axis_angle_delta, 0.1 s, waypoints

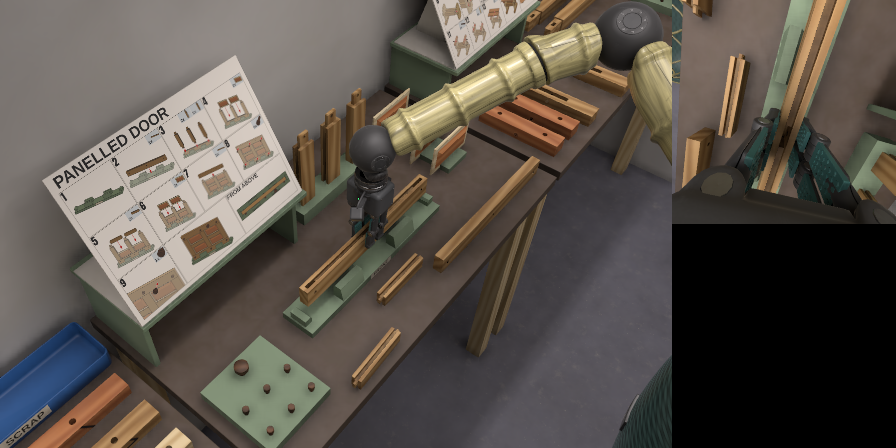R 777 -140 98, 0 0 -100, 100 -7 0, 22. Camera 285 661 1187, 38 -54 -75, -81 -58 0

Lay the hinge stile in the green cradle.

position: 0.0 0.0 0.1; gripper: 0.0
